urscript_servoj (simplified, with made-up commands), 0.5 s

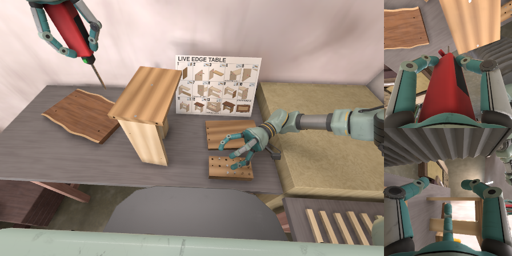R joints 79 44 -121 87 -31 87 64, 354 -115 1041, -55 82 -15, 43 44 79, 67, tips 0 -48 147, 32 18 147, -34 20 147. L joints 135 43 -112 89 -102 124 -92, 476 283 1344, 1 -1 -100, -1 -100 1, 39, tips 0 25 145, 21 -16 146, -29 -11 146. Torso joints 498. Base. Head 2 53. Camera 102 4 1525, 60 2 -80, 4 -100 0
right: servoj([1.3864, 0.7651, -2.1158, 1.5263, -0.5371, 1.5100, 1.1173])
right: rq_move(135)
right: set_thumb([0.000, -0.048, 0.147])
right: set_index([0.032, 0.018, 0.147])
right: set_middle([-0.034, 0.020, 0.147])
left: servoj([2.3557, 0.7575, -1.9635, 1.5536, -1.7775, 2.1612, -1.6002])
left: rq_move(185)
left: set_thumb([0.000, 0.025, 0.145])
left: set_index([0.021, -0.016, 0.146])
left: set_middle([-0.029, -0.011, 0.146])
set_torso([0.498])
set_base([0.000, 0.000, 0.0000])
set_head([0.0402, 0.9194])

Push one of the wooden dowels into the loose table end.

right: servoj([1.5900, 0.7308, -2.1558, 1.6301, -0.9360, 1.5526, 0.7936])
right: rq_move(211)
right: set_thumb([0.000, -0.025, 0.147])
right: set_index([0.015, 0.009, 0.147])
right: set_middle([-0.016, 0.009, 0.147])
left: servoj([2.4678, 1.0224, -2.0835, 1.7410, -1.8760, 2.2072, -1.7152])
left: rq_move(211)
left: set_thumb([-0.001, -0.007, 0.126])
left: set_index([-0.019, 0.009, 0.113])
left: set_middle([0.015, 0.011, 0.115])
set_torso([0.497])
